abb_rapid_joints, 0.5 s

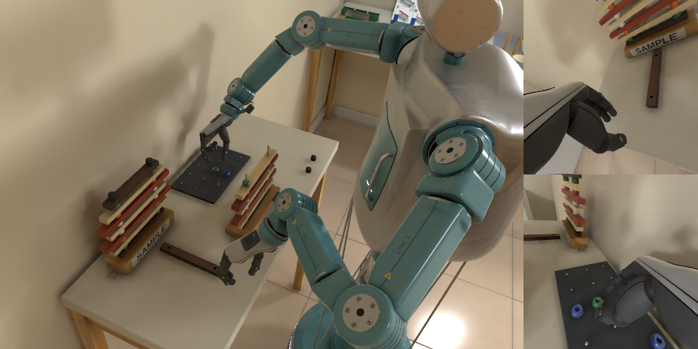R joints 90 31 -146 62 31 27 107, 552 -205 48, -19 46 -87, 92 38 0, 19, tips 15 23 125, 16 71 125, 6 44 74. L joints 44 51 -71 125 18 -92 94, 410 241 83, 0 0 -100, -90 -44 0, 34, tips 15 -22 124, 21 -71 125, 4 -71 125. Torso joints 418. Camera 353 841 892, 4 -76 -65, -99 -10 6
T_ROB_R: MoveAbsJ [90.3,30.6,-145.7,61.9,30.8,27.1,107.1], vmax, fine, tool0;
T_ROB_R: g_MoveTo 19.0;
T_ROB_R: Set_thumb [15.2,23.3,124.5];
T_ROB_R: Set_index [15.5,71.0,125.4];
T_ROB_R: Set_middle [6.1,43.7,74.2];
T_ROB_L: MoveAbsJ [44.3,51.2,-70.6,124.7,17.8,-92.4,93.8], vmax, fine, tool0;
T_ROB_L: g_MoveTo 33.9;
T_ROB_L: Set_thumb [14.7,-22.1,124.1];
T_ROB_L: Set_index [20.9,-71.0,125.0];
T_ROB_L: Set_middle [3.8,-71.0,125.3];
Set_torso [418.2];

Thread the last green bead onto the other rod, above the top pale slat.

T_ROB_R: MoveAbsJ [85.3,35.5,-131.8,62.4,6.5,24.5,122.1], vmax, fine, tool0;
T_ROB_R: g_MoveTo 18.3;
T_ROB_R: Set_thumb [15.2,22.9,124.5];
T_ROB_R: Set_index [15.4,71.4,125.2];
T_ROB_R: Set_middle [6.1,43.9,74.3];
T_ROB_L: g_MoveTo 33.8;
T_ROB_L: Set_thumb [14.9,-22.0,124.1];
T_ROB_L: Set_index [20.8,-70.7,125.0];
T_ROB_L: Set_middle [3.8,-70.7,125.2];
